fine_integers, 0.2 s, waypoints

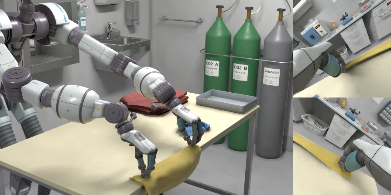R 1032 -231 26, 4 -1 -100, 100 -3 4, 0, tips 19 54 152, 30 63 155, 6 61 154. L 1038 111 36, 21 1 -98, -98 -2 -21, 0, tips 21 -47 152, 29 -67 154, 5 -64 154. Base. Camera 1883 -1396 764, -56 77 -29, 81 59 0
103183,-23074,2569,22367,21606,338,0,1919,5357,15226,2988,6340,15482,555,6084,15352,103772,11143,3557,-21289,20792,-2110,0,2075,-4700,15234,2922,-6739,15400,546,-6394,15448,0,0,0

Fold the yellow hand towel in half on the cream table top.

102539,-23043,2369,22372,21629,319,0,2326,6733,14662,2973,5112,15004,551,5755,15201,102571,11122,3361,-21238,20729,-2223,0,2256,-6114,14748,2898,-5901,15083,646,-5861,15213,-4,5,-2
